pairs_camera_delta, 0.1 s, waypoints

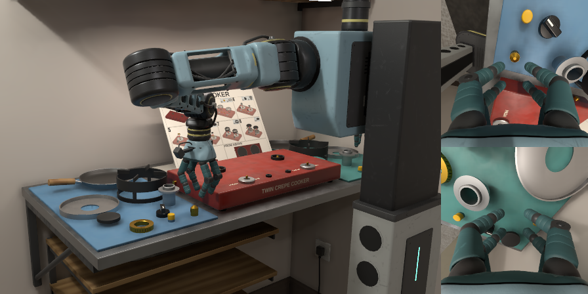R 528 -17 1743, -1 97 23, 41 -21 89, 30, tips 19 -23 131, 19 23 131, -19 23 131, -19 -23 131. L -55 109 1225, -1 97 23, -80 -14 58, 30, tips 18 23 131, 19 -23 131, -19 -23 131, -19 23 131. Base. Camera 464, 1 -97 -23

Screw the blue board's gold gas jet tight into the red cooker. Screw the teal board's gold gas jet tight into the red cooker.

R: position x=+20 y=+5 z=+22 rotation rx=+0.1 ry=-33.0 rz=-7.7 grip=+1 thumb thumb_x=+0 thumb_y=+0 thumb_z=+0 index index_x=+0 index_y=+0 index_z=+0 middle middle_x=+0 middle_y=+0 middle_z=+0 ring ring_x=+0 ring_y=+0 ring_z=+0 | L: position x=+0 y=-1 z=+0 rotation rx=-0.1 ry=+0.5 rz=-0.1 grip=+1 thumb thumb_x=+0 thumb_y=+0 thumb_z=+0 index index_x=+0 index_y=+0 index_z=+0 middle middle_x=+0 middle_y=+0 middle_z=+0 ring ring_x=+0 ring_y=+0 ring_z=+0 | base forward=+0 left=+0 turn_left=+0.0
